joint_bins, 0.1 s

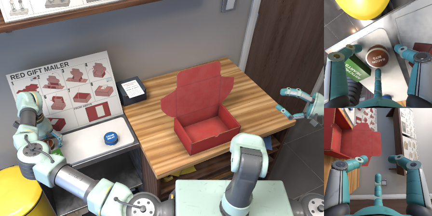R joints 95 83 -91 111 -14 42 118, 478 -255 277, 43 90 0, 48 -22 85, 56, tips 0 -36 146, 31 18 146, -32 19 146. L joints 101 69 -105 52 -117 107 -22, 458 656 29, 0 0 -100, 88 48 0, 83, tips 0 50 147, 43 -25 147, -42 -24 146. Torso joints 287. Base. Camera -313 160 981, 72 2 -69, 1 -100 -1

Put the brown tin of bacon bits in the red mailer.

128 128 128 128 128 128 128 99 128 128 128 128 128 128 128 128 128 128 128 128 128 128 128 128 125 128 133 129 134 125 130 121 124 130 128 128 128 128
